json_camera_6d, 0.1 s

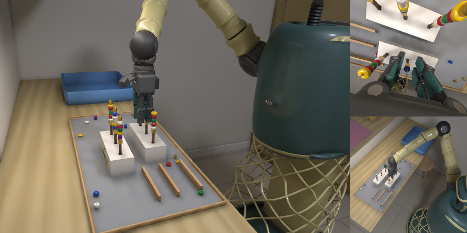R -108 -4 947, -6 92 38, -40 -37 84, 29. Camera 499, 6 -92 -38
{"arm": {"position": [-0.108, -0.004, 0.947], "rotation": [-0.914, 0.105, -0.392, -0.402, -0.371, 0.837], "gripper": 0.029}}

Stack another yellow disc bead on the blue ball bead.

{"arm": {"position": [-0.109, -0.008, 0.946], "rotation": [-0.914, 0.105, -0.392, -0.402, -0.371, 0.837], "gripper": 0.029}}
